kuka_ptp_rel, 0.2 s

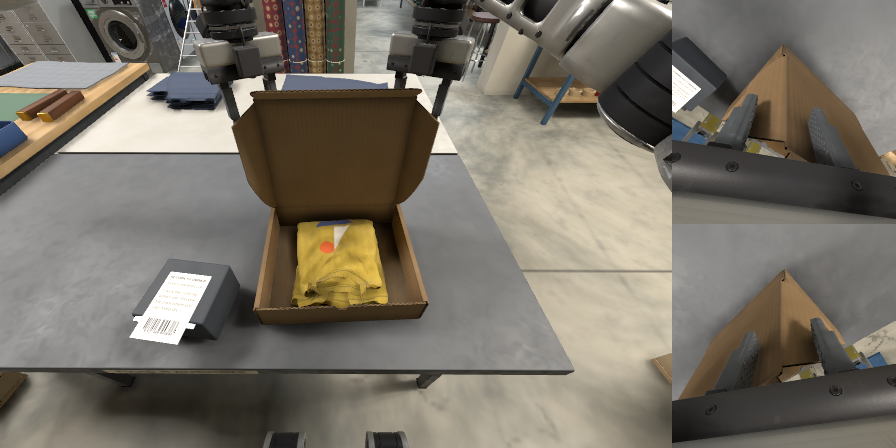R joints 96 15 -77 49 -89 108 63, 560 -134 259, -12 5 -99, -46 -89 1, 54. L joints 114 16 -119 55 -52 90 64, 549 133 260, -11 -6 -99, 52 -85 -1, 53. Torso joints 409. Base. Head 0 48. Camera 119 0 480, 67 0 -74, 0 -100 0

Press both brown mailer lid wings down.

R: PTP_REL {A1 0.47, A2 1.51, A3 -2.67, A4 2.76, A5 3.45, A6 -1.86, A7 4.87}
L: PTP_REL {A1 0.46, A2 1.17, A3 -0.29, A4 2.79, A5 0.46, A6 -1.78, A7 4.28}
SET_torso({t1 3.1})
